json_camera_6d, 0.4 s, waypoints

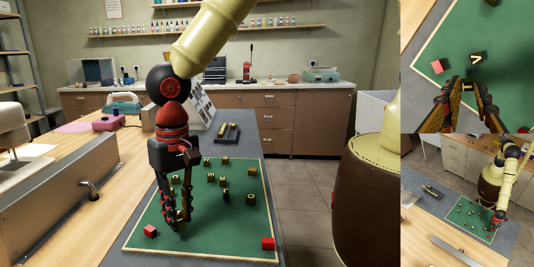R -46 176 550, 4 95 31, 85 -20 50, 23. Base. Camera 400, -4 -95 -32
{"arm": {"position": [-0.046, 0.176, 0.550], "rotation": [-0.533, -0.245, 0.810, 0.845, -0.201, 0.495], "gripper": 0.023}, "base": [0.000, 0.000, 0.000]}

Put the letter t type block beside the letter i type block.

{"arm": {"position": [-0.038, 0.134, 0.570], "rotation": [-0.499, -0.254, 0.828, 0.865, -0.191, 0.463], "gripper": 0.017}, "base": [0.000, 0.000, 0.000]}
